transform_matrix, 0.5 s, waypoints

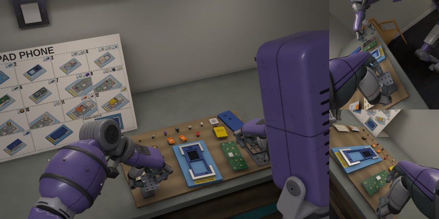R 422 -104 46, -1 0 -100, 96 28 0, 26, tips 16 19 107, 16 75 108, 6 44 75, -10 40 66. L 441 189 38, 0 0 -100, 7 100 0, 19, tips 16 -23 106, 17 -70 108, 6 -44 71, -10 -40 64. Base. Camera -103 397 761, 71 -32 -63, -41 -91 0
right matrix: -0.278 0.961 -0.006 0.422 0.961 0.278 0.002 -0.104 0.003 -0.005 -1.000 0.046; gripper: 0.026; thumb: 0.016 0.019 0.107; index: 0.016 0.075 0.108; middle: 0.006 0.044 0.075; ring: -0.010 0.040 0.066
left matrix: -0.998 0.070 -0.001 0.441 0.070 0.998 0.001 0.189 0.001 0.001 -1.000 0.038; gripper: 0.019; thumb: 0.016 -0.023 0.106; index: 0.017 -0.070 0.108; middle: 0.006 -0.044 0.071; ring: -0.010 -0.040 0.064
base: 0.000 0.000 0.000

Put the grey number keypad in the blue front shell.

right matrix: -0.281 0.960 0.005 0.422 0.960 0.281 -0.001 -0.105 -0.002 0.005 -1.000 0.047; thumb: 0.016 0.018 0.106; index: 0.016 0.076 0.108; middle: 0.006 0.044 0.074
left matrix: -0.998 0.071 -0.001 0.454 0.071 0.998 0.001 0.096 0.001 0.001 -1.000 0.048; gripper: 0.018; thumb: 0.016 -0.022 0.106; index: 0.017 -0.069 0.108; middle: 0.006 -0.044 0.072; ring: -0.010 -0.040 0.065
